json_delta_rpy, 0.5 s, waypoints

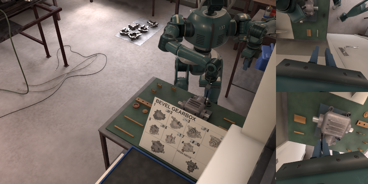R 538 -80 1072, -1 -1 -100, -13 -99 1, 6. L 523 99 1258, 0 0 -100, -70 71 0, 22. Base. Camera 1645 -454 2157, -72 -1 -69, 0 100 -1

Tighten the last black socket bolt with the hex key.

{"right": {"position": {"x": -0.2, "y": 0.0, "z": 0.0}, "rotation": {"roll": 0.2, "pitch": -0.4, "yaw": -10.0}, "grip": 0.00}, "left": {"position": {"x": 0.2, "y": -0.2, "z": -0.1}}, "base": {"forward": 0.1, "left": 0.0, "turn_left": 0.0}}
